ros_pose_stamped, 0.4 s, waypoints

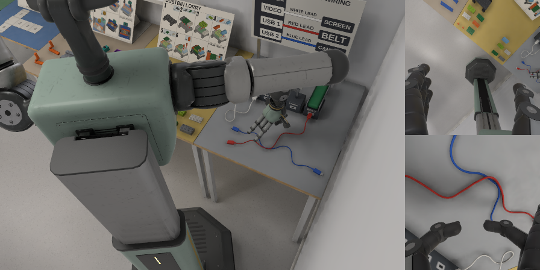R 347 -486 774, 3 5 -100, -44 90 3, 31, tips 0 -25 129, 23 100 131, 0 23 131, -23 101 131. L 532 184 1387, 0 0 -100, 0 -100 0, 126, tips 0 76 145, 23 -74 147, 0 -74 147, -23 -74 147. Base. Camera -489 -248 1938, 58 4 -81, -6 -99 -10
right_pose: {position: {x: 0.3475, y: -0.4855, z: 0.7744}, orientation: {x: -0.225, y: 0.974, z: 0.020, w: 0.021}}
right_gripper: {position: 0.0309}
right_thumb: {thumb_x: 0.0000, thumb_y: -0.0253, thumb_z: 0.1291}
right_index: {index_x: 0.0230, index_y: 0.1001, index_z: 0.1314}
right_middle: {middle_x: 0.0000, middle_y: 0.0234, middle_z: 0.1305}
right_ring: {ring_x: -0.0230, ring_y: 0.1010, ring_z: 0.1307}
left_pose: {position: {x: 0.5321, y: 0.1836, z: 1.3866}, orientation: {x: -1.000, y: 0.000, z: 0.001, w: 0.001}}
left_gripper: {position: 0.1261}
left_thumb: {thumb_x: 0.0000, thumb_y: 0.0757, thumb_z: 0.1449}
left_index: {index_x: 0.0230, index_y: -0.0741, index_z: 0.1465}
left_middle: {middle_x: 0.0000, middle_y: -0.0741, middle_z: 0.1465}
left_ring: {ring_x: -0.0230, ring_y: -0.0741, ring_z: 0.1465}
base: {forward: 0.0000, left: 0.0000, turn_left: 0.000}

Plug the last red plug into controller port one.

right_pose: {position: {x: 0.3347, y: -0.4039, z: 0.7725}, orientation: {x: -0.460, y: 0.887, z: 0.024, w: 0.010}}
right_gripper: {position: 0.0311}
right_thumb: {thumb_x: 0.0000, thumb_y: -0.0258, thumb_z: 0.1287}
right_index: {index_x: 0.0230, index_y: 0.1037, index_z: 0.1284}
right_middle: {middle_x: 0.0000, middle_y: 0.0229, middle_z: 0.1302}
right_ring: {ring_x: -0.0230, ring_y: 0.1032, ring_z: 0.1285}
left_pose: {position: {x: 0.5320, y: 0.1838, z: 1.3867}, orientation: {x: -1.000, y: 0.000, z: 0.001, w: 0.000}}
base: {forward: 0.0000, left: -0.0001, turn_left: 0.000}
